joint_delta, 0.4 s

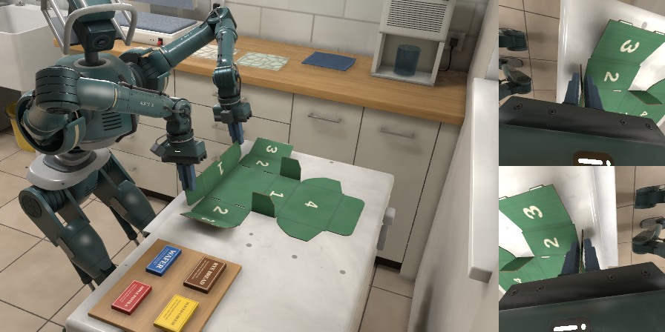R joints 134 31 -127 117 107 -66 162, 422 -136 58, 20 -6 -98, -98 -2 -20, 10. L joints 132 39 -125 119 102 -69 157, 427 170 58, 22 5 -97, 97 -6 22, 11. Torso joints 266. Base. Camera 959 -1081 748, -32 81 -50, 92 39 5

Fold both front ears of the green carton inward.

R499497501498499498493490 L498497501495502498494490 B500500500
